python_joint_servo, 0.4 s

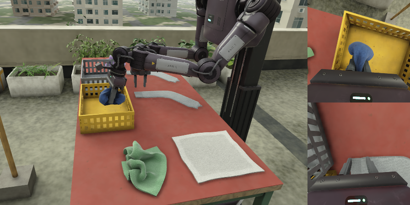R joints -3 0 -1 102 -5 -98 97, 435 -214 843, 0 0 -100, -100 2 0, 43. L joints 32 -3 -18 69 -10 -85 36, 640 86 915, 27 3 -96, 14 -99 1, 16. Torso joints 821. Base. Camera 723 1012 1391, -26 -85 -47, -96 27 5
right.servo_j([-0.058, -0.007, -0.010, 1.774, -0.084, -1.713, 1.688])
right.gripper.move(0.043)
left.servo_j([0.555, -0.051, -0.321, 1.202, -0.175, -1.486, 0.635])
left.gripper.move(0.016)
torso.move(0.821)
base.move(0.000, 0.000, 0.000)

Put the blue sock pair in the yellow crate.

right.servo_j([-0.059, -0.007, -0.008, 1.773, -0.084, -1.712, 1.687])
left.servo_j([0.574, -0.052, -0.336, 1.172, -0.147, -1.481, 0.661])
left.gripper.move(0.009)
